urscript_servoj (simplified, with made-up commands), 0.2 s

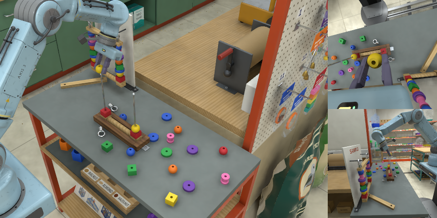R joints -14 43 -5 75 -29 112 -29, 561 122 254, -50 0 -87, 0 100 0, 30. Torso joints 577. Camera -66 -765 963, 57 51 -65, 68 -73 2
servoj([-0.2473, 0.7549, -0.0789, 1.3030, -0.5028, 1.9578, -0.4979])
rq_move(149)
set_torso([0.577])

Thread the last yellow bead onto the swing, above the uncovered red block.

servoj([-0.2467, 0.7598, -0.0794, 1.3096, -0.4936, 1.9406, -0.4922])
rq_move(255)
